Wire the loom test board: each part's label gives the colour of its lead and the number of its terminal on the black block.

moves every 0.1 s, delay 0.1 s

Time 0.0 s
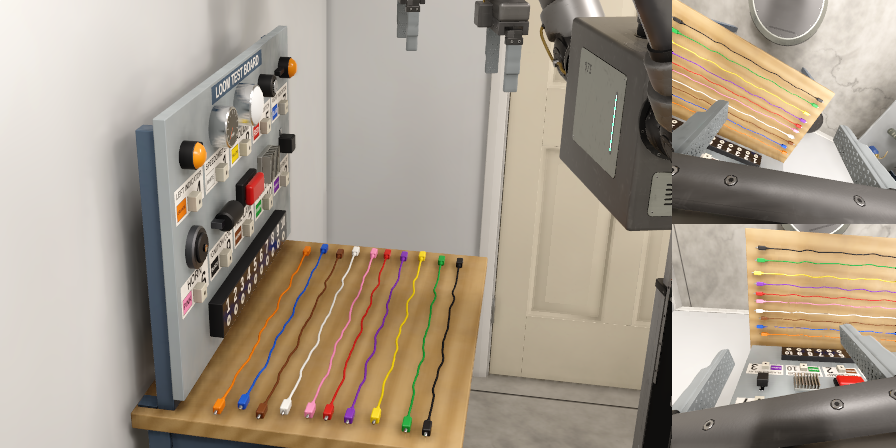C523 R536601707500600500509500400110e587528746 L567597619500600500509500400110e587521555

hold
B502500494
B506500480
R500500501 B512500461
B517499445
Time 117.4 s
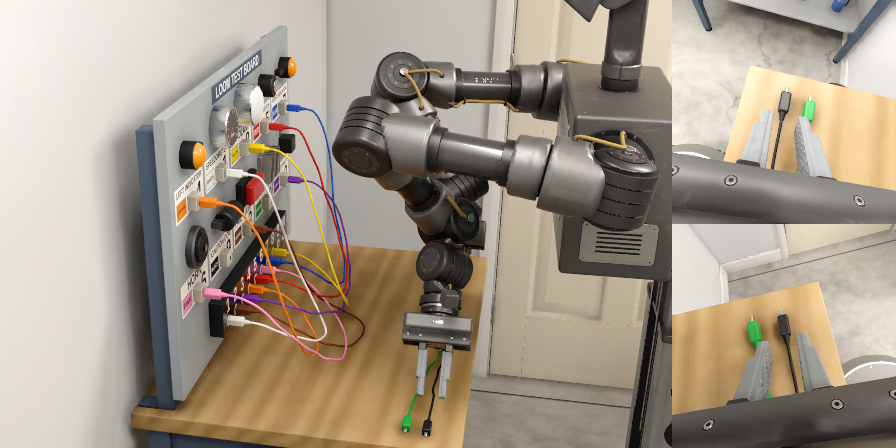C523 R568716713513574565598500481027e532618696 L541715575487574434402500520024e516616607

R502507507 L499508493
R503513512500501500500 L497514488
R503517516 L497518484e493522483
R503518516 L496518483e491526476
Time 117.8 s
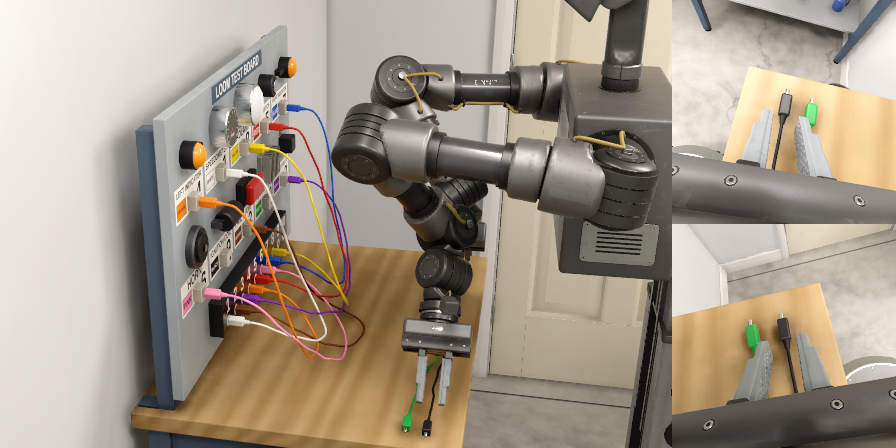C523 R569719717513574565598500480027e531623700 L540719572487574434402500520024e514622603

R503515513 L497515487
R502509508 L499510492e496515485
R501504504 L500504496
L500501499
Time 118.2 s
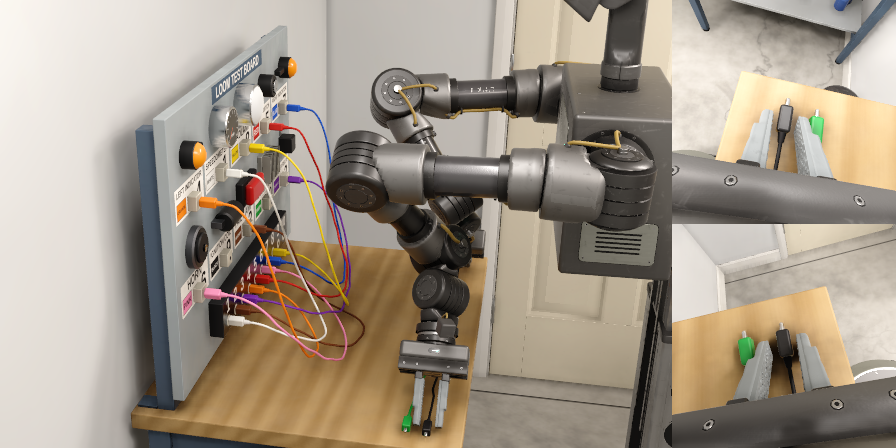C523 R569725721513574565598500480027e531628703 L539724567487574434402500520024e512629596

hold
R500501500500500500473 L500501499500500500476
hold
hold
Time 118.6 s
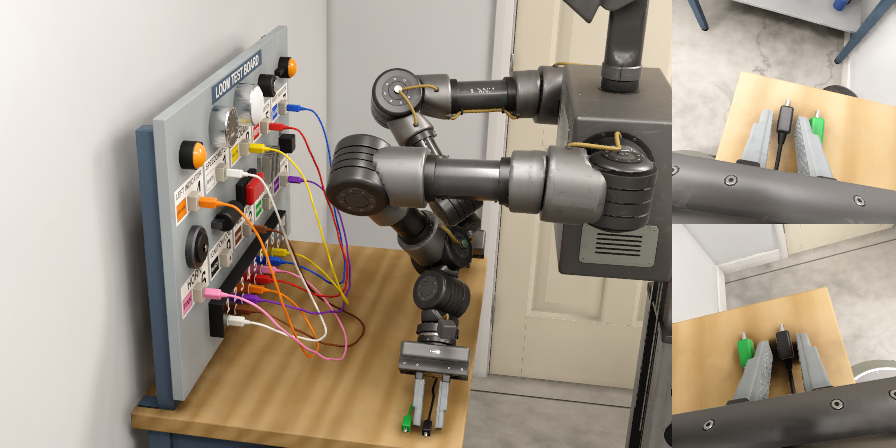C523 R570725721513574565598500480013e531628703 L539724567487574434402500520013e512629596

hold
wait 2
R499495499 L500495501
R498488497 L500489503
R495480493500498500500 L498480508502500500500e501473504
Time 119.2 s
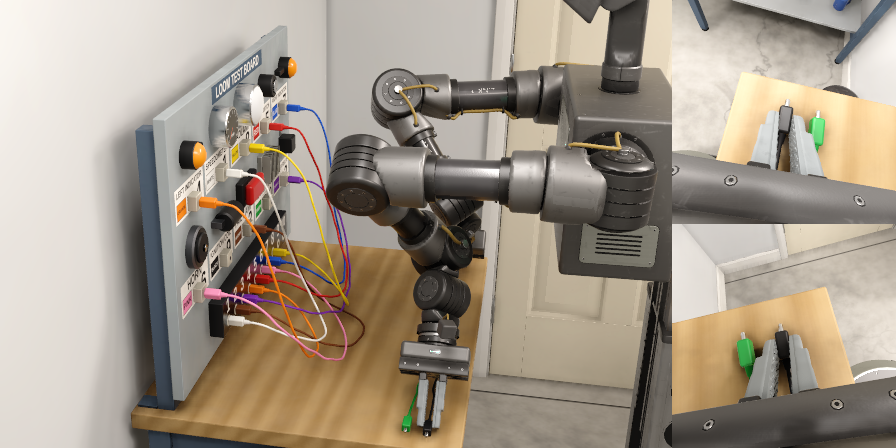C523 R569723721513575565598500480013e531626703 L539723567487574434402500520013e512627596

R490476488500495500500 L495475514504500499500e503462503
R478477481499485502500 L486473524506500499500e502452496
R466482474499475503500 L478476533508500498500e504454490
R456482468498468504500 L472474540511504498500
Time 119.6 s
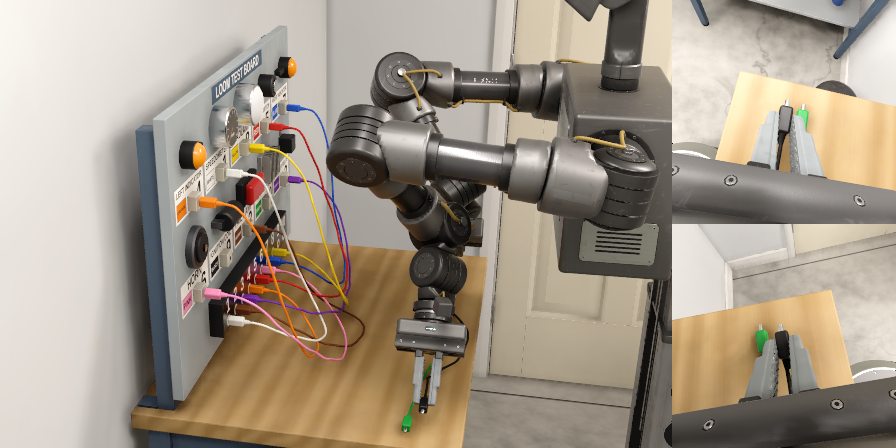C523 R563715716503575566600501493013e532616694 L536714574488578439402500520013e513610596

R452481464498464504500e509475460 L470470543514510498500
R453479466497463504500e513470464 L470467542516520499500
R455479468497463504500e515468469 L471466540517528500500
R458479470497465504500e512472484 L473467537516532500500
